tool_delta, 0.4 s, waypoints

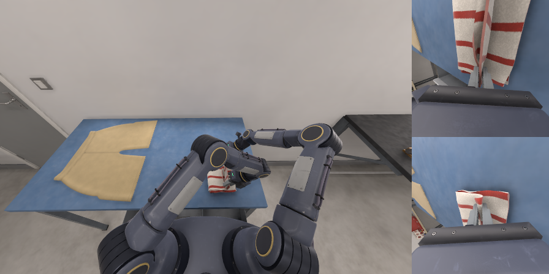R 107 727 480, -59 81 -1, 81 59 1, 8. L 109 727 298, -59 81 -1, 81 59 1, 8. Base. Camera 959, 0 75 66, 100 0 0

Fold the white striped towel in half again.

R499507496504500500520 L499507497504500500520 B500500500
